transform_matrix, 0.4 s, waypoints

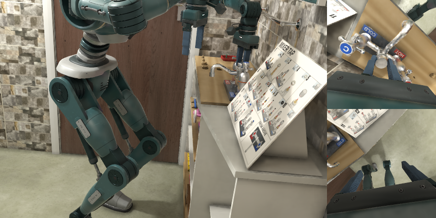R 397 -125 968, 0 0 -100, 0 -100 0, 110. L 510 162 870, 0 0 -100, -70 72 0, 32. Base. Camera 751 -1166 1204, -36 85 -38, 91 41 7
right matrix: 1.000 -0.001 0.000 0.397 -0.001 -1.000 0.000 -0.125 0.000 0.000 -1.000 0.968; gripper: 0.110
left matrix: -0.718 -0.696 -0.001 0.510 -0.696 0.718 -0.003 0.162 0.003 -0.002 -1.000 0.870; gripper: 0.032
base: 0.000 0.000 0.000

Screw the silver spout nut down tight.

right matrix: 1.000 0.000 0.000 0.397 0.000 -1.000 0.000 -0.125 0.000 0.000 -1.000 0.968
left matrix: 0.100 -0.995 0.001 0.511 -0.995 -0.100 -0.004 0.164 0.004 -0.001 -1.000 0.871; gripper: 0.045
